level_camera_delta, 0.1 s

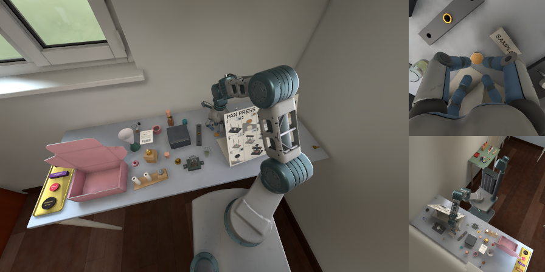R 77 678 547, 1 100 0, 97 0 23, 37, tips 0 -28 157, 28 0 157, 0 27 158, -28 0 157. Base. Head -6 54. Camera 1555, 0 81 58, 100 0 0

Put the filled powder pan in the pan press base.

R500506500500500500501t500500500i499500500m500500500r501500500 B500500500
